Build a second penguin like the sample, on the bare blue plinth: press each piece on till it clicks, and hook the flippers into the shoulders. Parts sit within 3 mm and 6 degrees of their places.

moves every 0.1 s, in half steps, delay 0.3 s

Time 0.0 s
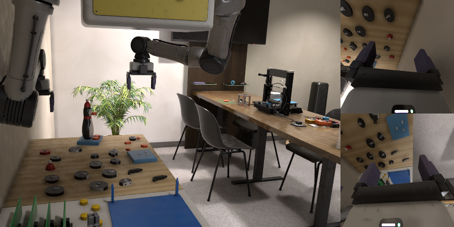C512 R469549592500600500596500529094e541511556 L381563528500600500404500471094e401543453

hold
B501500498
B503500493
B506500485
B509500476
B512500468
B515501462
B518502455
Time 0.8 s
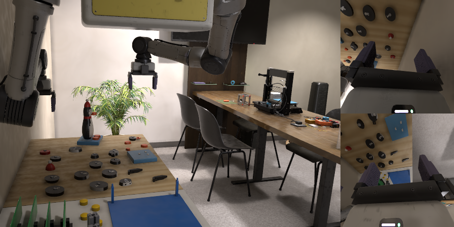C512 R472549594500600500596500526094e545511555 L383563532500600500404500474094e400543458

B521502448
B524503441
B527504435
B530506430
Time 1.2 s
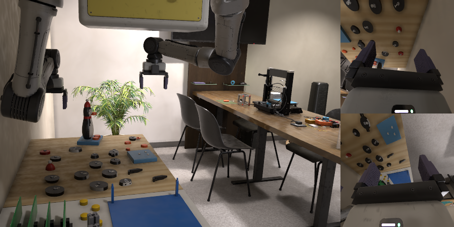C512 R486549600500600500599500515094e554511554 L390563550500600500401500485094e398543475

B532509426
B534511422
B535513419
B536516416
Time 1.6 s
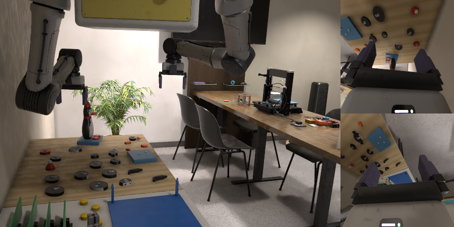C512 R509549608500600500600500496094e567511549 L405563577500600500400500504094e398543503

B536519414
B536522412
B535525412
B533526413
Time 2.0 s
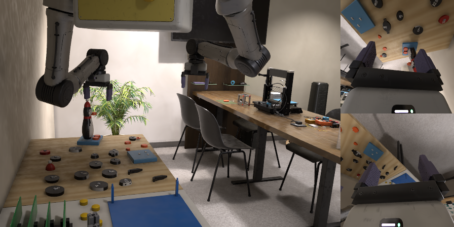C512 R534549612500600500596500473094e577511541 L426563606500600500404500528094e402543536

B531527414
B528528415
B525529417
B522529420
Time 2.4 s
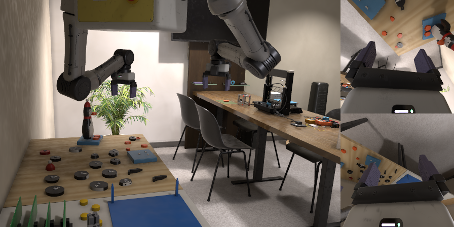C512 R557549610500600500586500449094e580511530 L451563631500600500414500551094e411543569

B518529425
B515527429
B513525434
B511523439
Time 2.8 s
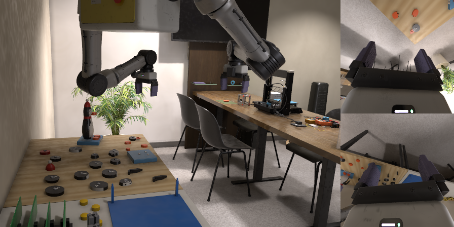C512 R575549601500600500572500430094e577511518 L476563646500600500428500570094e421543595

B509521446
B507518452
B504515460
B503513466
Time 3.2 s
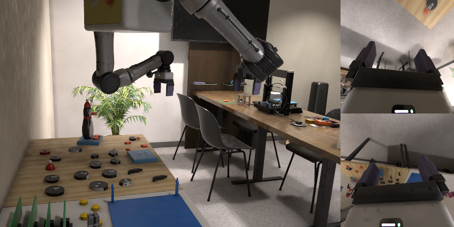C512 R584549589500600500558500418094e571511508 L496563652500600500442500582094e432543612

B502510474
B502507482
B501503490
hold
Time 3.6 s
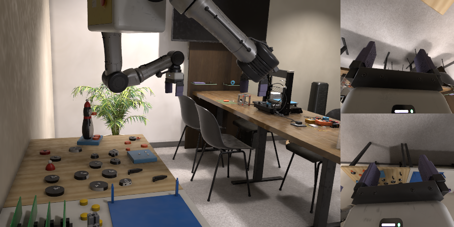C512 R587549581500600500548500412094e566511502 L507563653500600500452500588094e438543620

hold
hold
hold
hold
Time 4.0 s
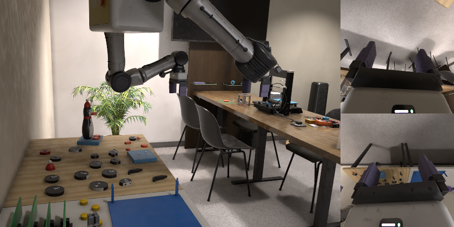C512 R588549579500600500546500411094e565511501 L509563653500600500454500589094e439543621

L479524492500488500460
L458550483500476500460
L436578473500464500460
L425594470500458500460
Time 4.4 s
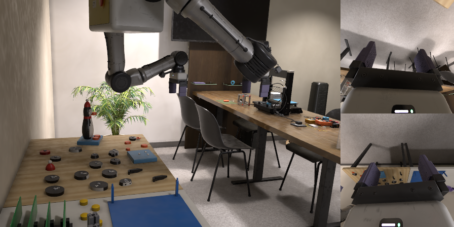C512 R588549579500600500546500411094e565511501 L509563653500600500454500589094e438543619

L420602467500454500467
L420604469500452500500
L425606470500452500500
L429608470500452500500
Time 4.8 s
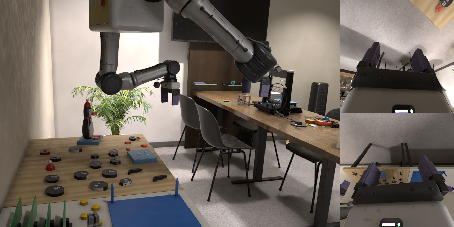C512 R588549579500600500546500411094e565511501 L496580648500600500432500573069e425545604

L432610472500452500500
L434608473500454500500
L443592477501462502500
L455572482501470502500
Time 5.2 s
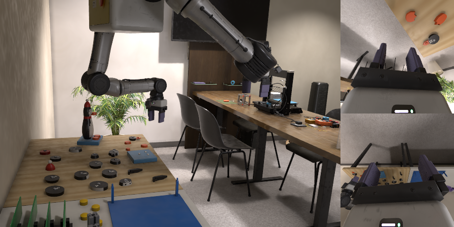C512 R588549579500600500546500411094e565511501 L480603642500600500411500546050e418543589

L476538490502482499500
L491514498
L500500500
hold
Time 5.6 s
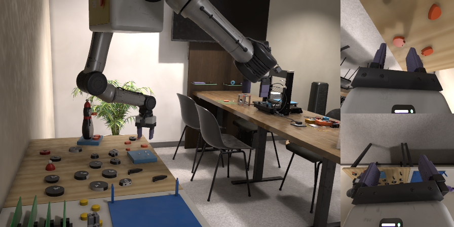C512 R588549579500600500546500411094e565511501 L469621637500600500402500521050e418542582

hold
hold
L503516503
L504532505
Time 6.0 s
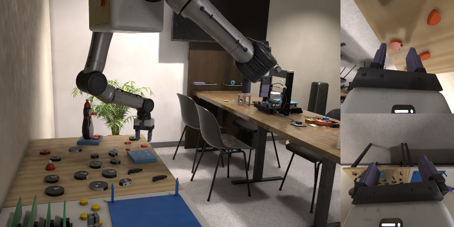C512 R588549579500600500546500411094e565511501 L469621637500600500402500520050e418542582

L503536503500498500500
L501528502
L500520500
L500512500500500500460
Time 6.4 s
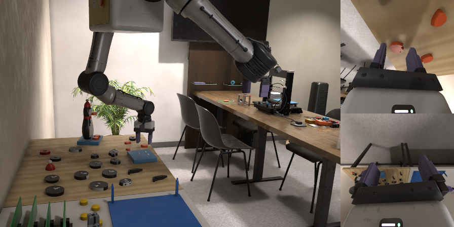C512 R588549579500600500546500411094e565511501 L470626638500600500402500520050e420543584

L500506500500500500460
L500502500500500500460
hold
L500498500500500500460
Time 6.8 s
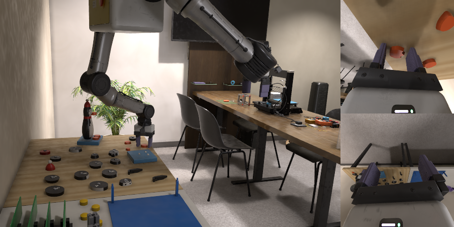C512 R588549579500600500546500411094e565511501 L470629638500600500402500519050e421543585

hold
L500496500500502500500
L500482500500508500500
L499464498500520500500
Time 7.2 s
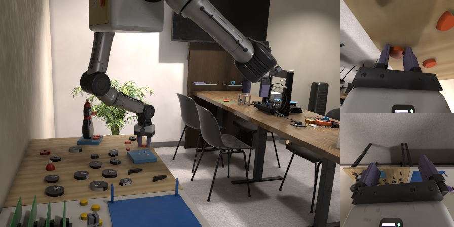C512 R588549579500600500546500411094e565511501 L470629638500600500402500519034e421543585

L500456494500546500500
L502458487500570500500
L505466476498584501500
L507472465498588501500
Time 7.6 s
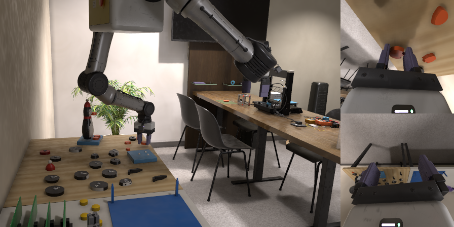C512 R588549579500600500546500411094e565511501 L470623637500600500406500535034e416542586

L507478459500588500500
L508482456499588498500
L510488454498590499500
L510492454498590501500
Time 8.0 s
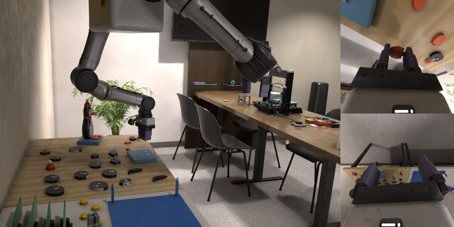C512 R588549579500600500546500411094e565511501 L471617631500600501444499583034e405540593

L510494454500590500500
L510496454500590500500
L510498454500588500500
L510500454498588501500
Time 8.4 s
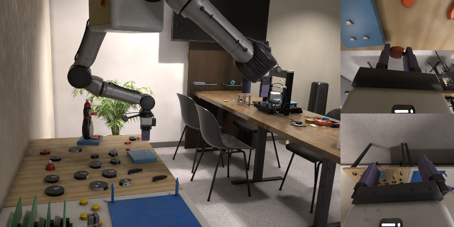C512 R588549579500600500546500411094e565511501 L473615621500600500506500600034e399537605

L509502452498588499500e511496547
L510502454498588499500e517498543
L509502458500580500500
L507502467500566500500
